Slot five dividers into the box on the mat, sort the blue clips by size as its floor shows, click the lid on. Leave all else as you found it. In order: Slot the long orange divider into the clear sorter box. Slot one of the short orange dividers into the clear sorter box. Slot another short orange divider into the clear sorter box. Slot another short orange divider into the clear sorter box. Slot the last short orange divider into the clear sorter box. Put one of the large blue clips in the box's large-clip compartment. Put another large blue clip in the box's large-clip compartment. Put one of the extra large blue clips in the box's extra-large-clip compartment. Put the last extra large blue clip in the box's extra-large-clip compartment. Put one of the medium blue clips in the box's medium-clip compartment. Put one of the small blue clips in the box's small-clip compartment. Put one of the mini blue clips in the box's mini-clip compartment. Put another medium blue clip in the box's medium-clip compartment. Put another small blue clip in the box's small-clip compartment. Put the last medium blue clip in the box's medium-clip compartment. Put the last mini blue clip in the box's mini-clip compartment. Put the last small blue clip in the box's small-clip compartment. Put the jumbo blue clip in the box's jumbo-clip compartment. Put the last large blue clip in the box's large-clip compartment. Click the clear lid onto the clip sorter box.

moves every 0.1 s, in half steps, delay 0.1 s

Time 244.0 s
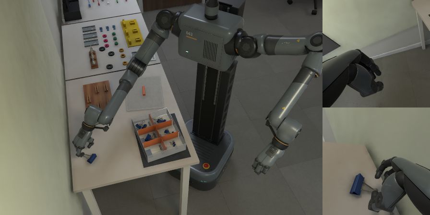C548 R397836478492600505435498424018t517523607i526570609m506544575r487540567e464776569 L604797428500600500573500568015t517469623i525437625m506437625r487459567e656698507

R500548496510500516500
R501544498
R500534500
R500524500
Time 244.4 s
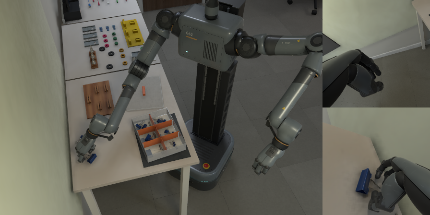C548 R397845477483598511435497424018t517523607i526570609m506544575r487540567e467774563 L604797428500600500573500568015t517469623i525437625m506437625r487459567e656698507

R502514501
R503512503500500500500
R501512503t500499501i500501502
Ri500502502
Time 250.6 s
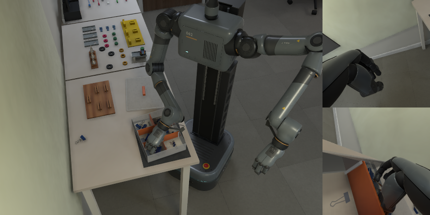C548 R482842483468595496451479416006t516529607i525560609m506545563r487542557e486795593 L604797428500600500573500568015t517469623i525437625m506437625r487459567e656698507

Rt500499500
Rt500498500i500502500
Rt500497500i500502499
Rt500496500i500503499
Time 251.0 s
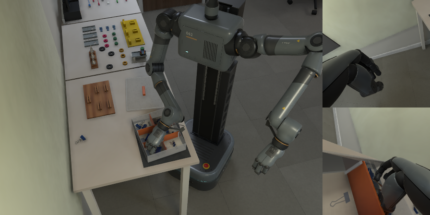C548 R482842483468595496450479416009t516528607i525562609m506545563r487542557e486795593 L604797428500600500573500568015t517469623i525437625m506437625r487459567e656698507

Ri500502500
Rt500497500
R500488500t500497500
R500476500
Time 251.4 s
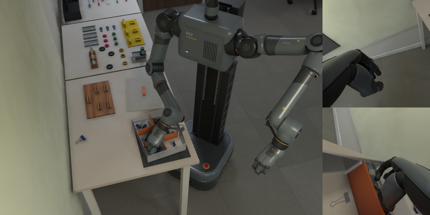C548 R482842483468595496450479416012t517526607i525563609m506545563r487542557e486795593 L604797428500600500573500568015t517469623i525437625m506437625r487459567e656698507

R500460500e492496499
R499448502t499498500e490496498
R499442502e493498497
R497444501t499499500
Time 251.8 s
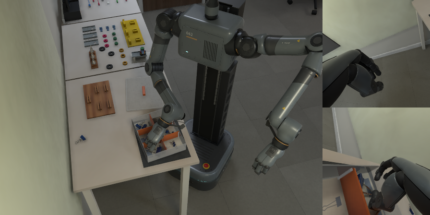C548 R483834483468595496451479416014t517524607i526564609m506545563r487542557e485795593 L604797428500600500573500568015t517469623i525437625m506437625r487459567e656698507

R498452499t500503500i500502500m500499505r500499504
R500466500m500498507r500498506
R500482500t501503500m500498508r500498507
Rm500500506r500499505
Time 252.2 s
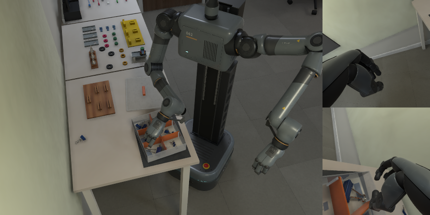C548 R482824483468595496451479416012t516526607i526566609m506543568r487541561e484795592 L604797428500600500573500568015t517469623i525437625m506437625r487459567e656698507

Rm500501505r500500504
hold
hold
Rt500498504i500504506
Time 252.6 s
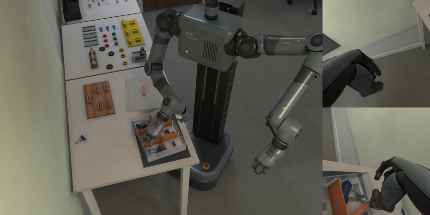C548 R482824483468594496451479416012t517527607i526566609m506544574r487540566e484795592 L604797428500600500573500568015t517469623i525437625m506437625r487459567e656698507

Rt499487513i501516515
Rt499473516i502530515
Rt500467511i502531509
Rt501473503i502523501
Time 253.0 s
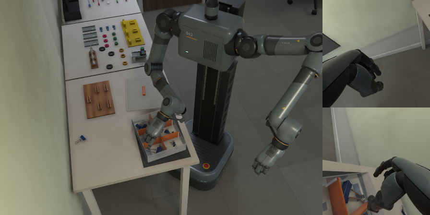C548 R482824483468594496451479416050t516503623i528595626m506544574r487540566e484795592 L604797428500600500573500568015t517469623i525437625m506437625r487459567e656698507

hold
Rt500493499
Rt500497499
hold
hold
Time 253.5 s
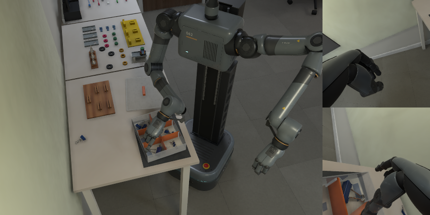C548 R482824483468594496451479416071t517487622i529605624m506544574r487540566e484795592 L604797428500600500573500568015t517469623i525437625m506437625r487459567e656698507

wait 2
R487490505500496500500t500509502i499491501
R467482509503490499500t500515502i498485501
R433488518504478500500i499486501
R403496526506468501500i499488500e426472557
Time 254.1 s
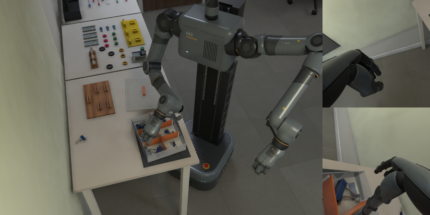C548 R475821485468595495458481411053t517498623i528591625m506544574r487540566e479793596 L604797428500600500573500568015t517469623i525437625m506437625r487459567e656698507

R384500533505462502500t500504500i499488500e413458566
R380500533505460502500i499489500e410446567
R378500532505460502500t500502498i500494500e413434561
R378500532505460502500t500508499i500495500
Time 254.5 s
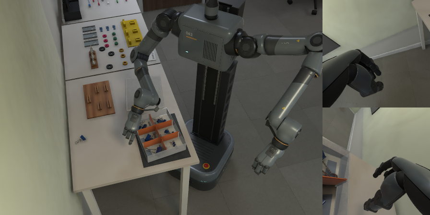C548 R449821492468594490486485402042t517503624i526579625m506544574r487540566e460782610 L603797429500600500574500568015t517469623i525437625m506437625r487459567e656698507

R378500532505458502500t500511500
R380500533505458502500t500511500i500497500
R385500531505462504500t500501500i500496499
R390500529505464504500i500499500
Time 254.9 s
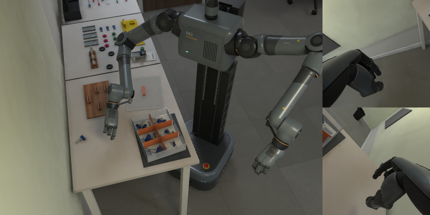C548 R427821497469594485514488402030t517514624i526576625m506544574r487540566e447767616 L604797428500600500573500568015t517469623i525437625m506437625r487459567e656698507

R397500528505466502500t500502500e453402483
R404498527503470503500e472440479
R413502527503472503500t500505500e487476476
R416514526505470504500i500497500e498508466
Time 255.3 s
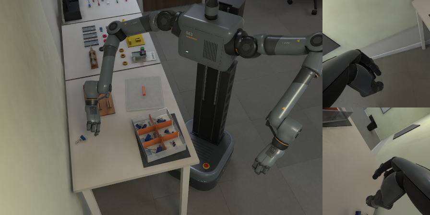C548 R402822504470593479539492408028t517515624i526575625m506544574r487540566e436747612 L604797428500600500573500568015t517469623i525437625m506437625r487459567e656698507

R417524524503470503500i500501500e504530451
R437530518502476501500i500501500e508530449
R459530512502484501500
R480518506501492503500
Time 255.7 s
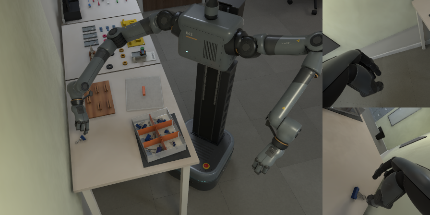C548 R389826507473593475554493416027t517516624i526576625m506544574r487540566e437752604 L603797428500600500574500568015t517469623i525437625m506437625r487459567e656698507

hold
hold
hold
R502516501
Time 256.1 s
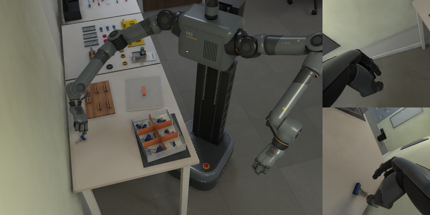C548 R387827507472593475556494417027t517516624i526576625m506544574r487540566e438753601 L604797429500600500573500568015t517469623i525437625m506437625r487459567e656698507

R503534499
R503546499
R503548499500498500500
R503546499
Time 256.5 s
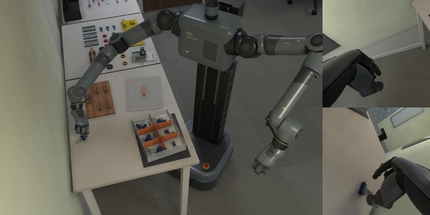C548 R388836507472593475556494418027t517516624i526576625m506544574r487540566e440758597 L604797428500600500573500568015t517469623i525437625m506437625r487459567e656698507

R502538501
R501528503
R502518501
R499512502
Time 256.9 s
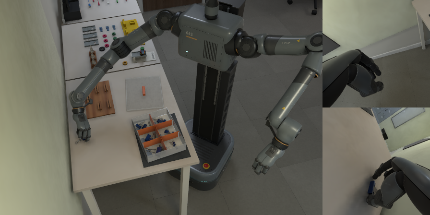C548 R388842507472593474556494418027t517517624i526575625m506544574r487540566e442761593 L604797429500600500573500568015t517469623i525437625m506437625r487459567e656698507

hold
Rt500501500
hold
Rt500503500i500498500
Rt500505500i499495500
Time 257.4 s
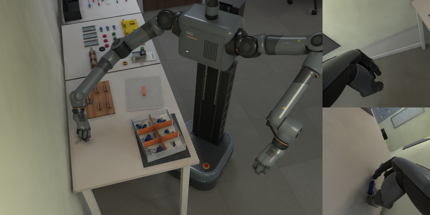C548 R388842507472592474556493418026t516517624i526576625m506544574r487540566e442761592 L604797429500600500573500568015t517469623i525437625m506437625r487459567e656698507

hold
Rt501505500
Rt501504500i500495500
Rt500504500
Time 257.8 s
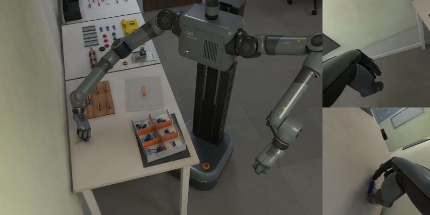C548 R388842506473592473557493418020t517522624i526573625m506544574r487540566e442761592 L604797429500600500573500568015t517469623i525437625m506437625r487459567e656698507

Rt500504500i499495500
Rt500504500i499494500
Rt500504500i499494500
Rt500504500i499493500
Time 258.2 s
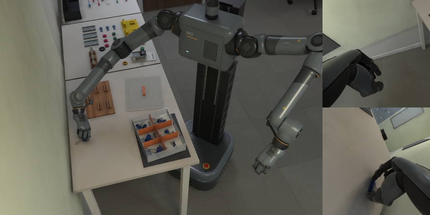C548 R388842506473592473557493418015t517526624i526572626m506544574r487540566e442761592 L604797429500600500573500568015t517469623i525437625m506437625r487459567e656698507

Rt500501500i499495499
Rt501505499i499491498m500500499r500500499
Rt501509497i499487496m500500497r500500497
hold
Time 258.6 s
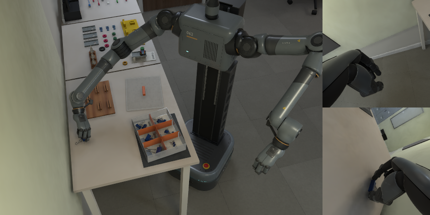C548 R388842506473592473557493418013t516527624i526571625m506544573r487540565e442761592 L604797429500600500573500568015t517469623i525437625m506437625r487459567e656698507

R498510505t501510498i499487497m500500497r500500497
R496500505m500500497r500500497
R496488505t502510498m500500497
R497466501m500500497r500500497
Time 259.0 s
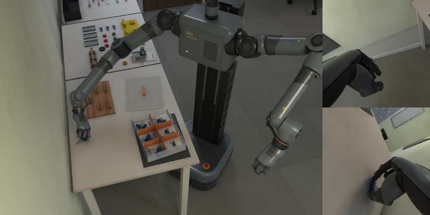C548 R388841507473593474556494418013t515527624i525569625m506544569r487540562e442760594 L603797428500600500574500568015t517469623i525437625m506437625r487459567e656698507

R499446502t503508498i499493498m500500497r500500497e481470533
R502434501t503505499i500495499m500500497
R506428501r500501499
R525432503503500497500
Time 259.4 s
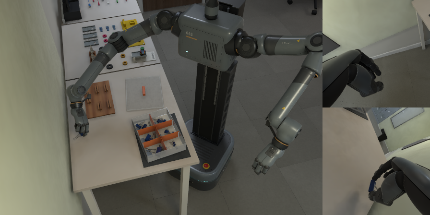C548 R388828507472593475556494418014t517526624i526569625m506544566r487541559e438753602 L604797428500600500574500568015t517469623i525437625m506437625r487459567e656698507

R549440507505498494500m500500501r500501501
R579458514506494492500
R599476519509494491500t501507499i500493499
R612490520509494489500t501508498r500500499e497462545
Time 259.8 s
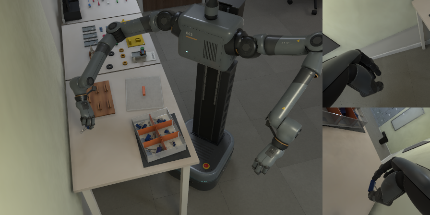C548 R401819510477595478558496419014t517526624i526569625m506544567r487542560e436747610 L603797428500600500574500568015t517469623i525437625m506437625r487459567e656698507

R619496519509492489500t501509498i499491498m500500498r500501498
R619498519509492489500t501510498i499490498
R619500519512492488500t502510497i499489497m500500497r500501498
R619500519512492488500t502511497m500501498
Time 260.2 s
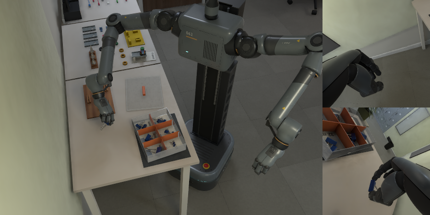C548 R430818515486598486562498422013t516527623i526569625m506544565r486543558e436739620 L604797428500600500573500568015t517469623i525437625m506437625r487459567e656698507

R618500521512492488500i499489497
R618500521509494489500
R618500521509494489500
R611498517511494490500
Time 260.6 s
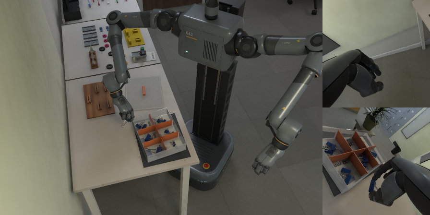C548 R453818520493599493565499424013t516527623i525569625m506545564r486543557e436738622 L604797428500600500573500568015t517469623i525437625m506437625r487459567e656698507

R598500516510494492500
R574500512508496493500t502509498i499491498e499506493
R549500509t502506499i499494499
R523498504502498496500t503505499i500495499m500499502r500500501
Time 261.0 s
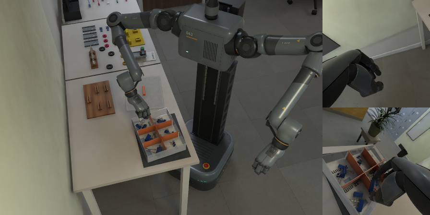C548 R473818523499600499568500427014t516527623i526569625m506545564r486543557e436740621 L604797428500600500573500568015t517469623i525437625m506437625r487459567e656698507

Rm500499503r500499502
R500500500
Rt501506499m500500502r500499502
R500502500
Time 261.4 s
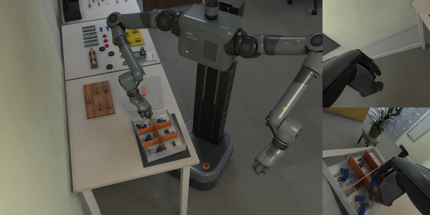C548 R474818524500600500569500427014t517526623i526569625m506544566r487542559e437740621 L604797428500600500573500568015t517469623i525437625m506437625r487459567e656698507

R501514503
R503528503
R501540503
R499550502
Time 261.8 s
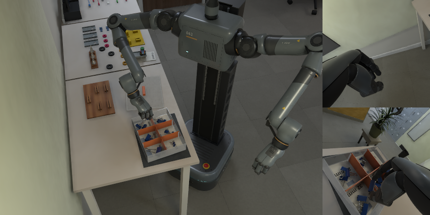C548 R474822524500600500569500427014t517526623i526569625m506544567r487542559e437742621 L604797428500600500573500568015t517469623i525437625m506437625r487459567e656698507

R500552500
R500546500
R500536500
R500526500
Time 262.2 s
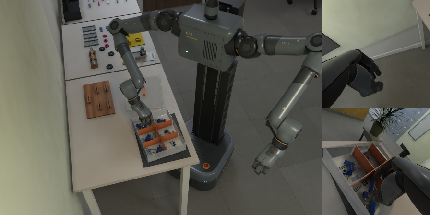C548 R474833524500600500569500427014t517526623i526569625m506544567r487542559e439749619 L604797428500600500573500568015t517469623i525437625m506437625r487459567e656698507

hold
R501504503
hold
hold
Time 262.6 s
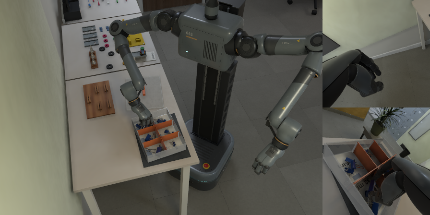C548 R474835524500600500569500427014t517526623i526569625m506544567r487542559e439750619 L604797428500600500573500568015t517469623i525437625m506437625r487459567e656698507

Rt501505499i500496499
Rt500502500i500499500
Rt500499500i500501500
Rt500498500i500501500
